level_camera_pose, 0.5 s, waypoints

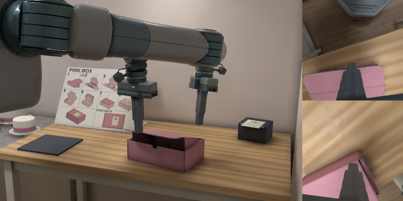R 177 391 1329, -9 99 -11, 38 -6 -92, 0. L -43 379 1201, 3 100 5, -86 0 51, 0. Base. Camera 529, 0 23 97, 100 0 0
R544598582491599489538494408000 L489595550503600505414500551000 B500500500

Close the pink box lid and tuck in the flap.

R518605597489598482585500448000 L488604548503600505414500551000
